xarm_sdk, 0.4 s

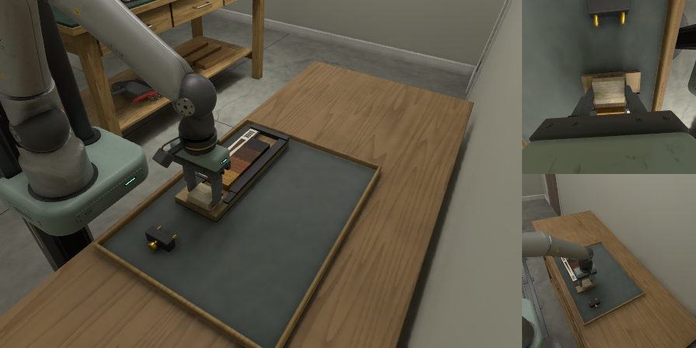R 437 81 48, 0 0 -100, -100 -1 0, 55. Camera 815 -337 578, -38 66 -65, 85 52 3
arm.set_servo_cartesian([436.8, 81.0, 48.1, -180.0, 0.1, -89.7])
arm.set_gripper_position(426)

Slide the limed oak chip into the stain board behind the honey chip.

arm.set_servo_cartesian([437.9, 122.2, 46.1, -180.0, 0.1, -90.2])
arm.set_gripper_position(349)
